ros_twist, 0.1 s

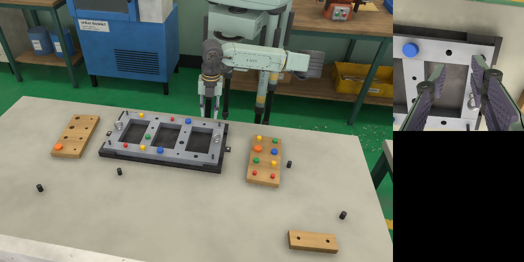R 520 56 106, 0 0 -100, -39 92 0, 34. Base. Camera 1355 435 806, -67 -35 -66, -46 89 1

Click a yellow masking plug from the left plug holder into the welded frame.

twist: {linear: {x: 0.000, y: 0.000, z: 0.000}, angular: {x: 0.00, y: 0.00, z: 0.00}}
gripper: {position: 0.034}
cmd_vel: {linear: {x: -0.042, y: 0.174}, angular: {z: 0.00}}
